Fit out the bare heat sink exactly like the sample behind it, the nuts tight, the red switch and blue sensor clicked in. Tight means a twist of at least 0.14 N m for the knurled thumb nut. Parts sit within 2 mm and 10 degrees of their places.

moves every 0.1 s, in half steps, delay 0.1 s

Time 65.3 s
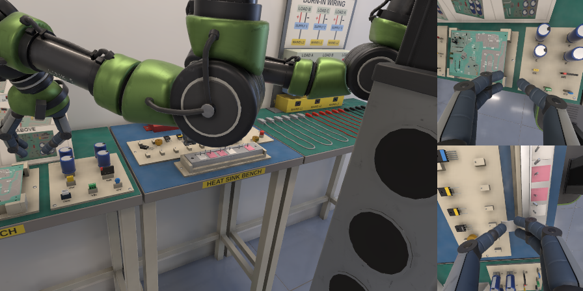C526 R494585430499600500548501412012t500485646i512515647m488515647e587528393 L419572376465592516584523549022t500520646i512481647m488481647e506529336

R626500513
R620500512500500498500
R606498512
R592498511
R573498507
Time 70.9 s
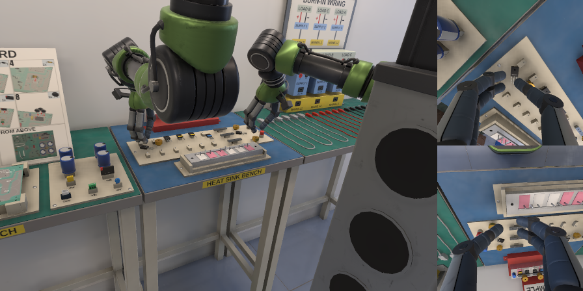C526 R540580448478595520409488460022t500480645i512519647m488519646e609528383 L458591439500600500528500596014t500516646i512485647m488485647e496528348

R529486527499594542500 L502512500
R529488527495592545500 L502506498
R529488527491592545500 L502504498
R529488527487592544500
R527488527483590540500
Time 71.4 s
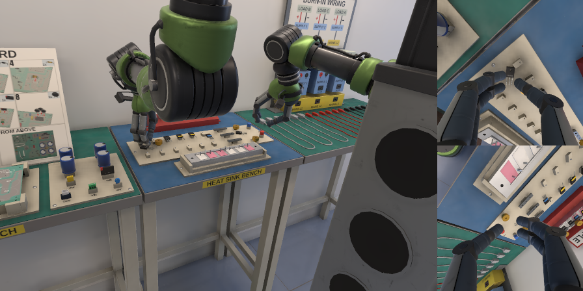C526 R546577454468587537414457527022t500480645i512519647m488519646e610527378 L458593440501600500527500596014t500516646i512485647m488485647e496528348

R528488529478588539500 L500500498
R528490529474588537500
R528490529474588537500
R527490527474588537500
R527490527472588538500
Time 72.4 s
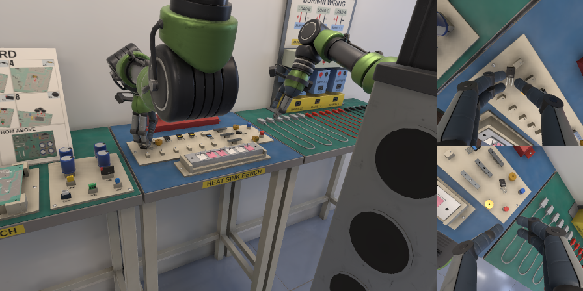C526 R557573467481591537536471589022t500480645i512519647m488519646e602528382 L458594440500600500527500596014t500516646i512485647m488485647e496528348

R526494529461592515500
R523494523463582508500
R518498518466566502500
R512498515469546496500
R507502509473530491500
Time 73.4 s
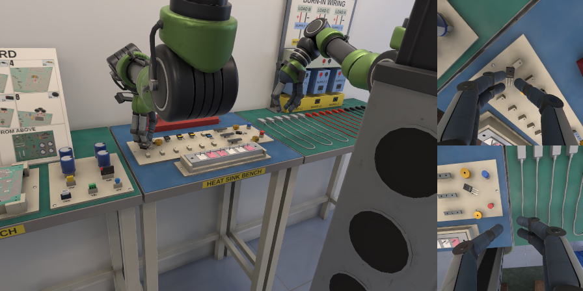C526 R563573474496600509588499547022t500480645i512519647m488519646e599529393 L458594440500600500527500596014t500516646i512485647m488485647e496528348

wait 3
L500500498
hold
hold
L498504498
L496508498
L496512498
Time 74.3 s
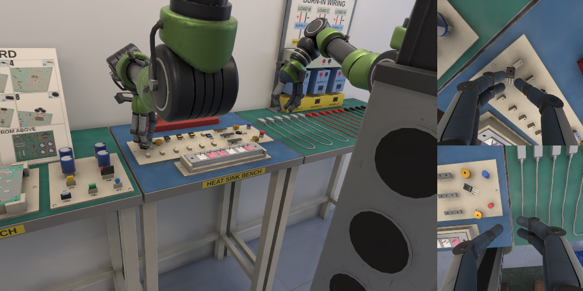C526 R563573474496599509588499548022t500480645i512519647m488519646e599529393 L458594440501600500527500596014t500516646i512485647m488485647e496528348

L498512498
L500510498
L500508498
hold
hold
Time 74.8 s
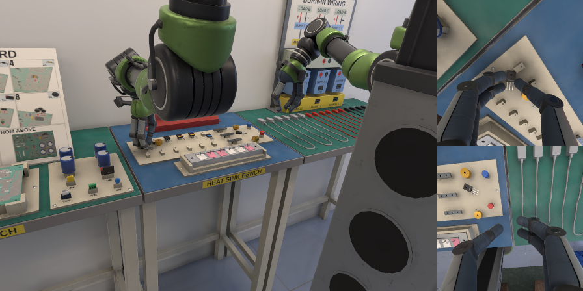C526 R563573474496599509588499548022t500480645i512519647m488519646e599529393 L457597440501600500527500596014t500516646i512485647m488485647e495528349

hold
Lt500495500i500504500m500504500
Li500505500m500505500
Lt500495500i500505500m500505500
Lt500494500i500505500m500505500
Lt500494500i500505500m500505500
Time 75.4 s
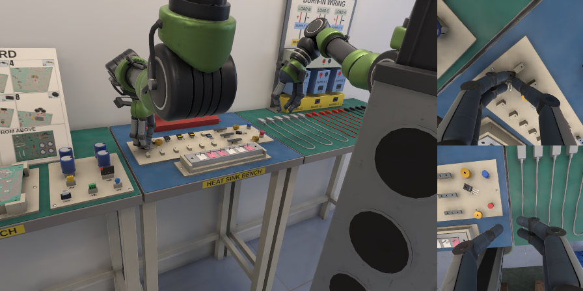C526 R563573474496599509588499548022t500480645i512519647m488519646e599529393 L457597440500600500527500596003t500510646i512489647m488490647e495528349

L502500498i500505500m500505500
Lt500499500i500503500m500501500
Lt500496498i500503498m500502499
Lt500494497i500505497m500503498
hold
Lm500502499
hold
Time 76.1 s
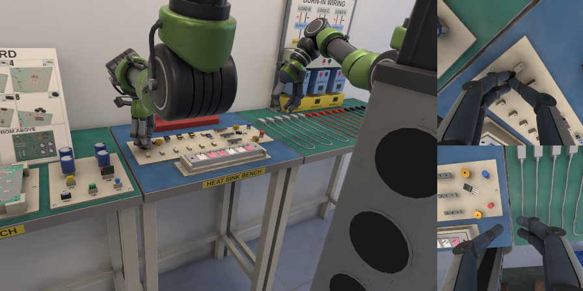C526 R563573474496599509588499548022t500480645i512519647m488519646e599529393 L457597440500600500527499596000t500507646i512490647m488495645e495528349

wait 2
L500498498
L500496498
L500492498
L502486498
L502482498
L507478495498502500500
L513474492498506500500
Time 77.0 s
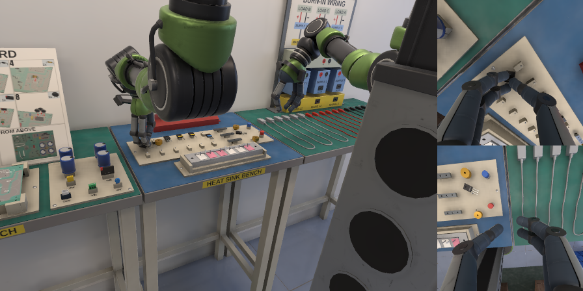C526 R563573474496599509588499548022t500480645i512519647m488519646e599529393 L457594440500600500527500596000t500507646i512490647m488495645e496528348

L532472484500516500500
L551474474500526500500
L574476463500536500500
L590476457500544500500
L599474452500548500500
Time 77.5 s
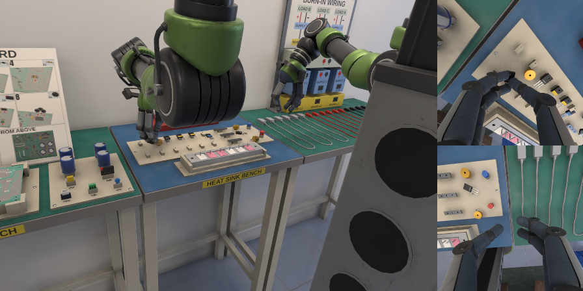C526 R563573474496599509588499548022t500480645i512519647m488519646e599529393 L467589435500600500542500591000t500507645i512490647m488495645e500529341

L601476452500550500500
L599482452500548498500
L595488455500546498500
L586494458500542498500
L574496463500536498500
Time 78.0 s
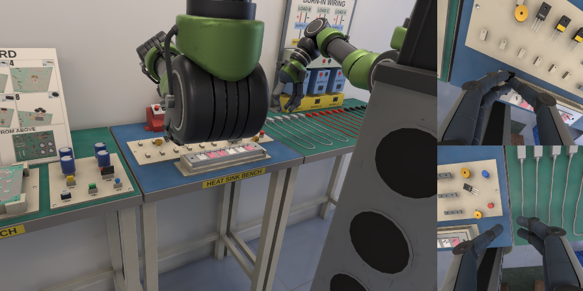C526 R563573474496599509588499548022t500480645i512519647m488519646e599529393 L488585425499600500572500570000t500507645i512490647m488495645e505528330

L559498471500528498500
L544498477500522498500
L528502485500514500500
L517504490500508500500
L509506495500504498500
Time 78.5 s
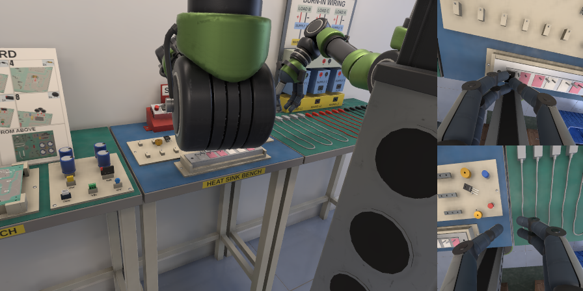C526 R563573474496599509588499548022t500480645i512519647m488519646e599529393 L499585420500600500583500555000t500507645i512490647m488495645e505528326

L504504498500502498500
hold
L500502498
hold
hold
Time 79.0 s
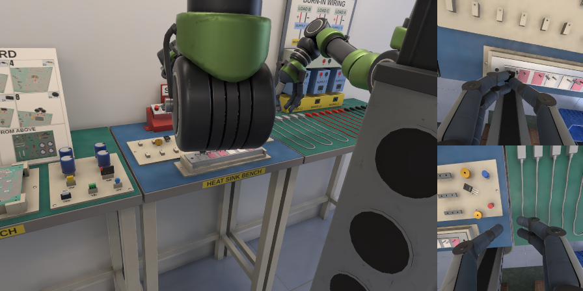C526 R563573474496599509588499548022t500480645i512519647m488519646e599529393 L500586419500600500584500554000t500507645i512490647m488495645e505528326

hold
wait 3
L500502500
L500504500
L498504498
L500504498
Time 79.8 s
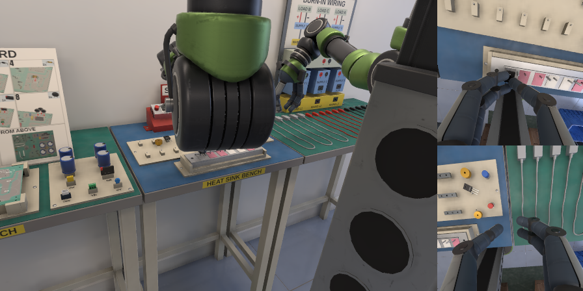C526 R563573474496599509588499548022t500480645i512519647m488519646e599529393 L500587419500600500584500554000t500507645i512490647m488495645e505528326

L500504498
hold
L500502498
hold
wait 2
L502504498
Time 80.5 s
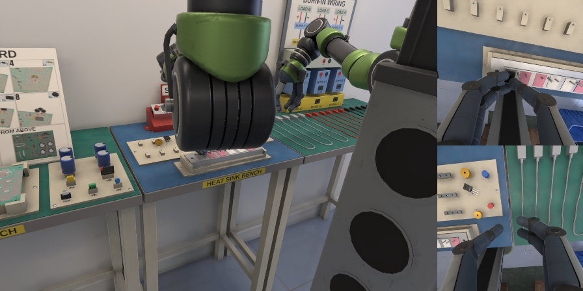C526 R563573474496599509588499548022t500480645i512519647m488519646e599529393 L499587419500600500584500554000t500507645i512490647m488495645e505528326

L502508498
L500510498
L500510498
hold
hold
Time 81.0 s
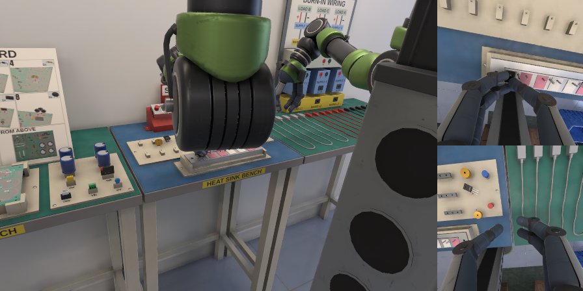C526 R563573474496599509588499548022t500480645i512519647m488519646e599529393 L499589419500600500584500554000t500507645i512490647m488495645e505528326

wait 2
R496500498i500499500 Lt500497498i500505498m500499500
R492502497t500504499i500497499m500497499 Lt500502499i500501499m500496501
R487502495t500503500i500497500m500497500 Lt500507500i500497500m500491501
R481504494498500498500t500501500i500499500m500499500 L500496498t500509501i500495500m500491501
R471506493t500503499i500498499m500498499 L500494498t500508501
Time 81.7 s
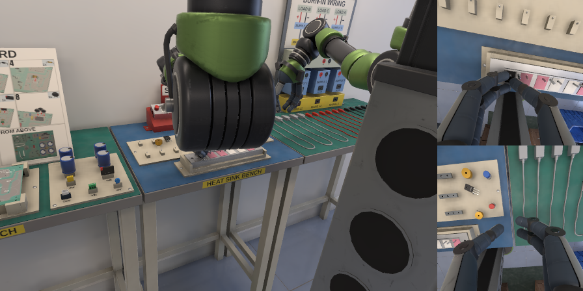C526 R561573474496599509588499548017t500482645i512517646m488517646e599529393 L499589419500600500584500554003t500510645i512489647m488490646e505528326

R459508493t500501500i500499500m500500501 L500492500t500507501
R436512489498500500500t500503499i500497499m500498499 L500488500t500505500m500498500
R416518486496500498500i500498500m500498500 L500486500t500504500
R395524482t500500501i500500501m500499500 L494482497t500501500
R381526478494498499500t500501500i500500501m500499500 L481480494t500499500
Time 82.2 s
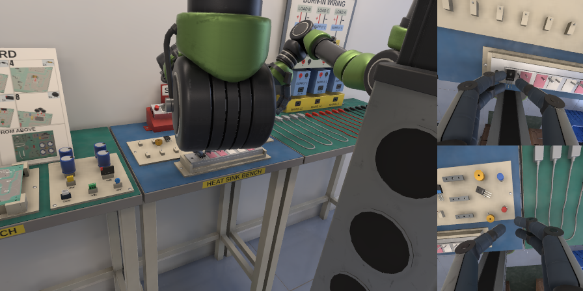C526 R549576472498600507588499548013t500485644i512514646m488515646e596528397 L499587419500600500584500554016t500518646i512485647m488485647e505528326

R372526477494498499500t500502500i500499500m500498500 L460478489500502500500t500498500
R370526477t500501500i500499500m500499500 L438478485
R370528477496500498500t500499501i500501500m500500501 L411476480500504500500
R373528479494500499500i500501500 L390472475500506502500
R375528479 L378470472500506502500
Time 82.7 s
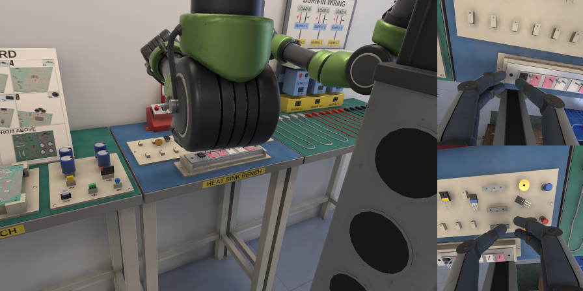C526 R521583468500600503587499548013t500485645i512515646m488514646e587526406 L487583417501600500585499553014t500517646i512485647m488485647e506528329

R379526480496500500500 L372468471498506502500
R391524481 L370470471498506500500
R405520483 L374468471498506502500
R426516485 L390472475502504504500
R444510488 L413476478507504507500
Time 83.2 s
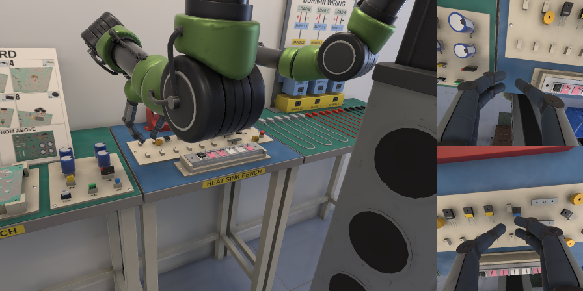C526 R497589464501600500587499548014t500484646i512515646m488515647e573522414 L459576411500600501587499549014t500516646i512485647m488485647e501529339

R465508492 L440482485
R481508496 L463488490503502506500
R494508497 L481492496
R500506500
L500498498
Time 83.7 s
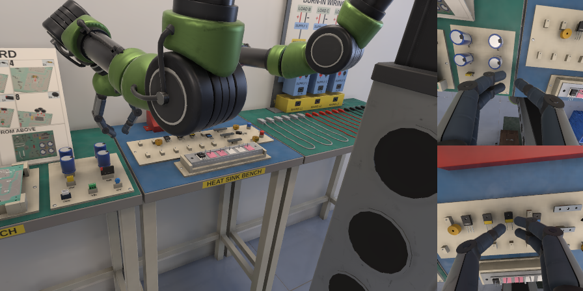C526 R490591463501600500588500548014t500484646i512515646m488515647e570520415 L448573409497600504588500548014t500516646i512485647m488485647e498528341

R502502500
hold
hold
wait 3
L504498500
hold
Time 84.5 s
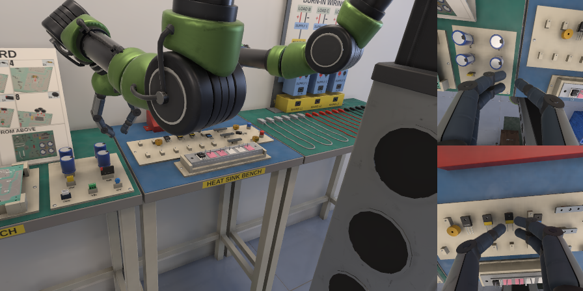C526 R490591463500600500588500548014t500484646i512515646m488515647e570520415 L448573409497600504588501548014t500516646i512485647m488485647e498528341

L504498500
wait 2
R500502502
R500508502
R500512502500502500500
R500514500
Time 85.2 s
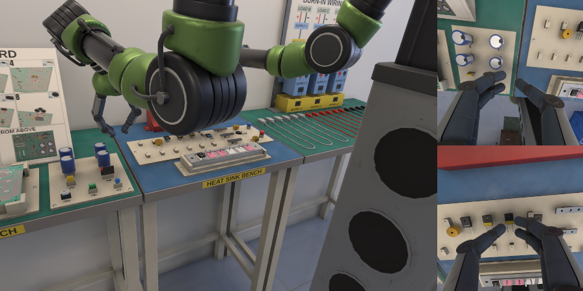C526 R490592463500600500588500548014t500484646i512515646m488515647e569520416 L448573409497600504588501548014t500516646i512485647m488485647e498528341

R502512500
R502508500
hold
hold
hold
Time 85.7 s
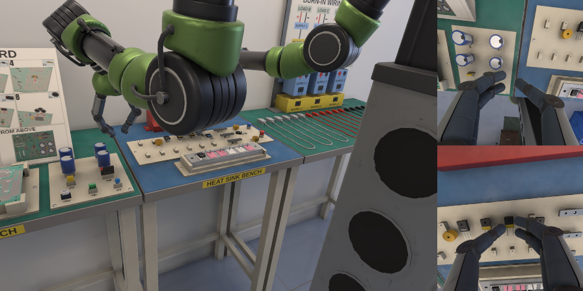C526 R490595463500600500588500548014t500484646i512515646m488515647e569519416 L448573409497600504588501548014t500516646i512485647m488485647e498528341

Rt500504500i500496500m500495500
Rt500505500m500494500
Rt500505500i500496500
Rt500505500i500495500m500494500
Rt500505500m500494500
Rt500505500i500495500
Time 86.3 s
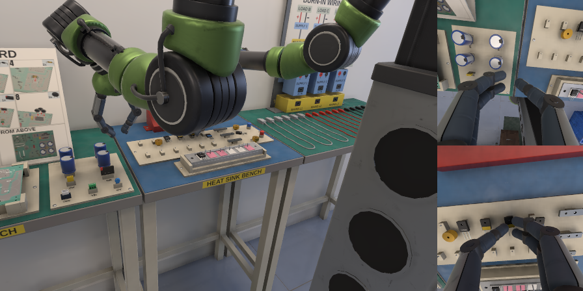C526 R490594463500600500588500548003t500490646i512510646m488509647e569519416 L448573409497600504588501548014t500516646i512485647m488485647e498528341

R502500498t500504500i500495500m500499499
Rt500502499i500499499m500497498
Rt500505497i500497498m500494497
Rt500505497i500496498m500494498
Ri500495498
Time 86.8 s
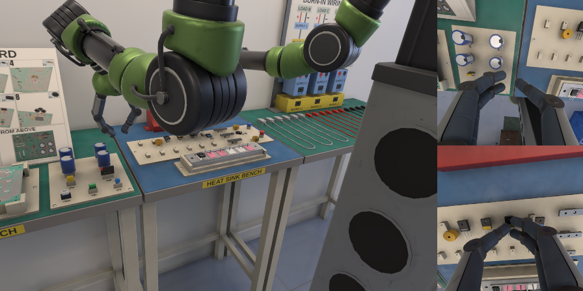C526 R490594463500600500588500548000t500493645i512510647m488504646e569519416 L448573409497600504588501548014t500516646i512485647m488485647e498528341

Rt500505498
hold
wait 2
R502498500
R502494500
R504490500
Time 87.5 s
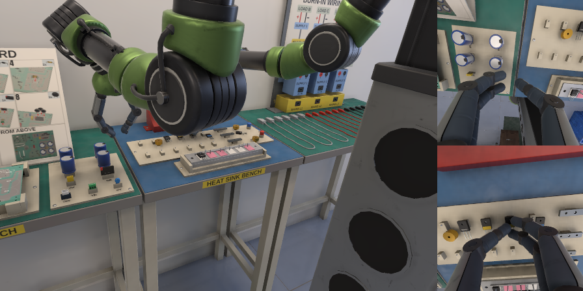C526 R490594463500600500588500548000t500493645i512510647m488502646e569519416 L448573409497600504588501548014t500516646i512485647m488485647e498528341

R504486498
R507482495
R519482490
R532482480
R555482469
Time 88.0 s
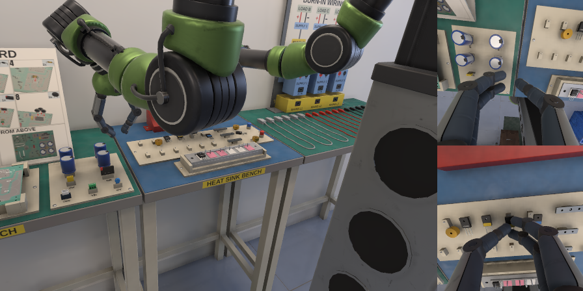C526 R491591462500600500588500548000t500493645i512510647m488502646e572521414 L448573409497600504588501548014t500516646i512485647m488485647e498528341

R575480455
R596478444
R607476435
R613476432
R613480432
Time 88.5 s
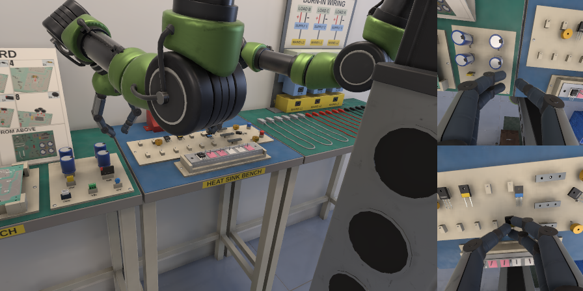C526 R509587452500600500588500548000t500493645i512510647m488502646e590528399 L448573409497600504588501548014t500516646i512485647m488485647e498528341

R604486439
R592494445
R575496457
R558500465
R540500477
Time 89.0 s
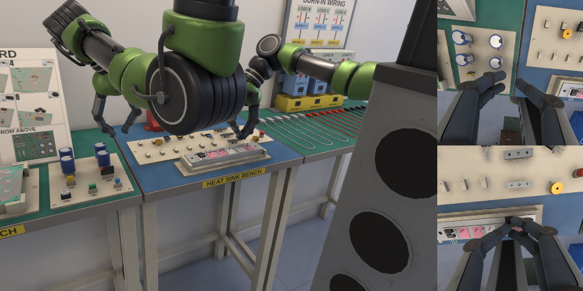C526 R529585440500600500588500548000t500493645i512510647m488502646e605528384 L448573409497600504588501548014t500516646i512485647m488485647e498528341

R524504485
R513504492
R505506495
R502504498
hold
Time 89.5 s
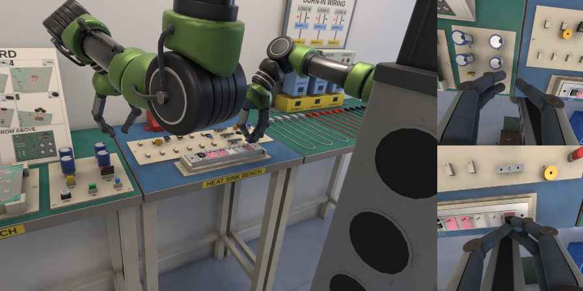C526 R533585437500600500588500548000t500493645i512510647m488502646e607528381 L448573409497600504588501548014t500516646i512485647m488485647e498528341

hold
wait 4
R500502500
hold
R500504500
R500506500
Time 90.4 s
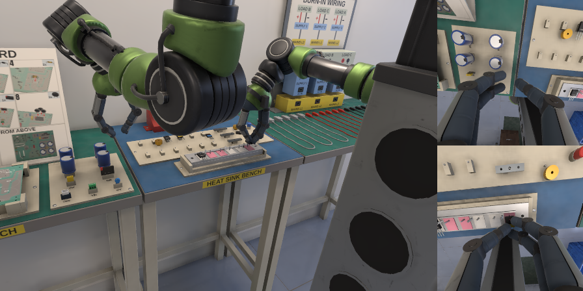C526 R533586437500600500588500548000t500493645i512510647m488502646e607528382 L448573409497600504588501548014t500516646i512485647m488485647e498528341

R500506500
R500506500
hold
hold
hold
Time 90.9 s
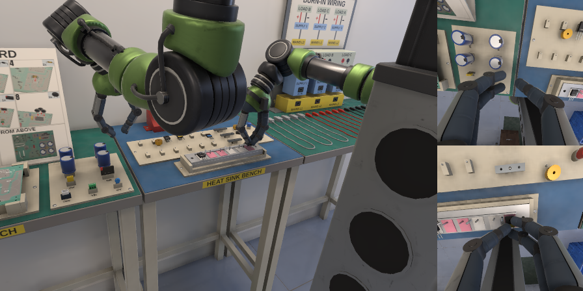C526 R533587437500600500588500548000t500493645i512510647m488502646e606528382 L448573409497600504588501548014t500516646i512485647m488485647e498528341

R502504498
R502508498
R502512498
R502510500
R502506500
hold
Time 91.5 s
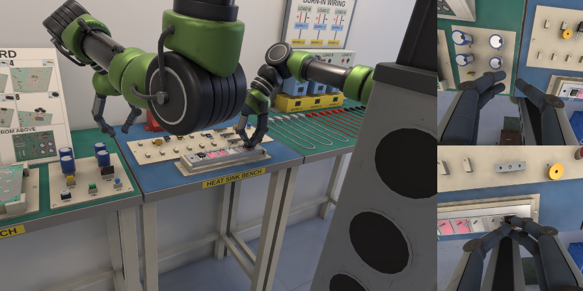C526 R533589437500600500588500548000t500493645i512510647m488502646e606528382 L448573409497600504588501548014t500516646i512485647m488485647e498528341

hold
Ri500495498m500498499 L500498496
Rt500502499i500497499m500502500 L497498494
Rt500496500i500502500m500508501 L495500491500500498500
R502496498t500492500i500505500m500512501 L490500487
R502494498t500491501i500506500 L486498482502500502500
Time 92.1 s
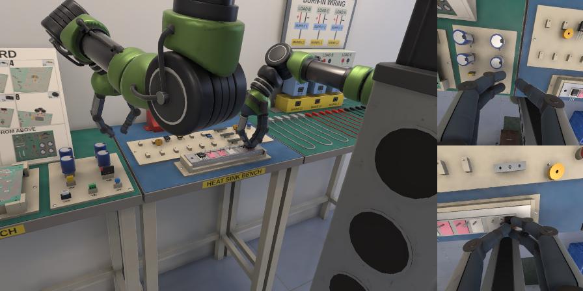C526 R533590437500600500588500548000t500492645i512510647m488506646e606528382 L448573408498600503588500548014t500516646i512485647m488485647e498528341

R502492498i500504500 L483496476505500507500
R502490498t500497500 L478496470509500511500
R500486500 L476496467514500514500
R494484503 L478496470
R483482506 L483498476505500507500
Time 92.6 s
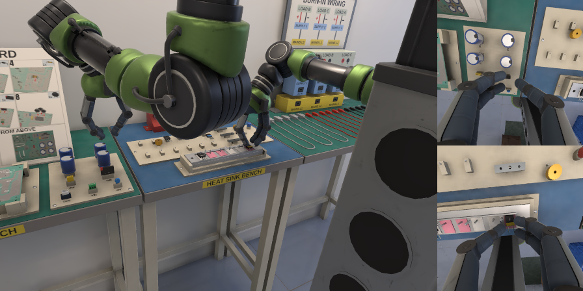C526 R533588437500600500588500548014t500484645i512515647m488514647e606528382 L443573403492599510588503548014t500516646i512485647m488485647e501529338

R463486512
R442492521500502500500
R417498532
R396500540
R382504544500502502500
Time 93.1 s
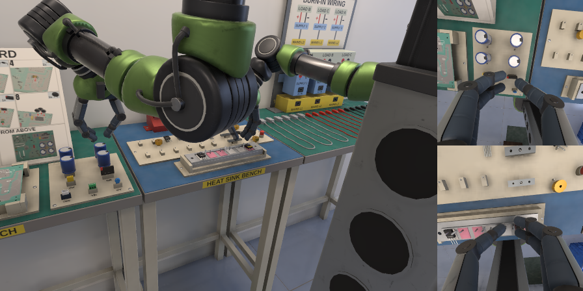C526 R522586442501600500588499547014t500484645i512515647m488515647e597529392 L441573401490599511588504548014t500516646i512485647m488485647e501529338

R376508545500504502500
R378512545
R384512544 L502498498
R396510538500502502500
R409508535
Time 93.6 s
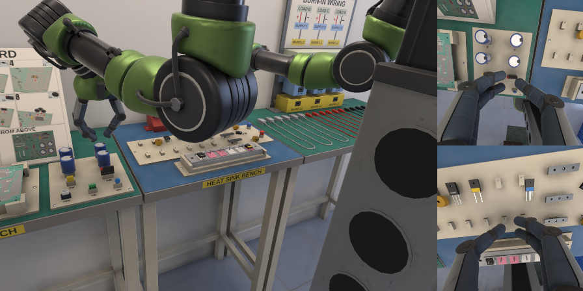C526 R495588452501600500589499545014t500484645i512515647m488515647e576524408 L441573401490599510588504548014t500516646i512485647m488485647e501529338

R427506527
R444506521
R463506514
R481506508
R492506503
